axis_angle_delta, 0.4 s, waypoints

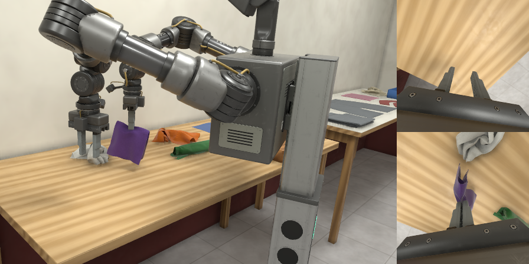R 516 -37 971, 0 0 -100, 40 -92 0, 2. L 480 249 961, -1 0 -100, -100 1 1, 39. Base. Camera -186 1081 1346, 35 -89 -28, -92 -38 7

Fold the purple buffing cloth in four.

right position: 0.0 0.2 0.1; rotation: -0.95 -0.27 -0.17 0.1; gripper: 0.0
left position: -0.1 0.1 -0.1; rotation: -0.04 -0.53 0.85 0.7
base: 0.0 0.0 -5.0
